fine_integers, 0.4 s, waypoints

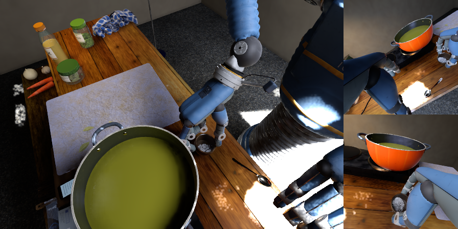R 751 -41 51, 9 33 -94, 97 -26 1, 42, tips 27 27 198, 28 117 190, 11 72 101, -19 69 90. L 643 215 190, 0 0 -100, -100 0 0, 154, tips 27 17 196, 37 -167 198, 7 -168 200, -22 -169 194. Camera 958 172 649, -24 -52 -82, -87 50 -6
75097,-4124,5066,-23039,-17665,-4143,4176,2660,2668,19785,2834,11706,18999,1067,7162,10119,-1851,6947,8986,64265,21469,18951,22191,-22218,3,15360,2654,1733,19638,3705,-16707,19849,706,-16769,19955,-2201,-16855,19366

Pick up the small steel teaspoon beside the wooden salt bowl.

75464,-3703,3800,-23018,-16847,-4925,2681,2734,3642,19694,2906,10983,18781,1070,7165,10108,-1848,6951,8976,64287,21464,18928,22201,-22224,-11,15360,2654,1733,19638,3705,-16707,19849,706,-16769,19955,-2201,-16855,19366
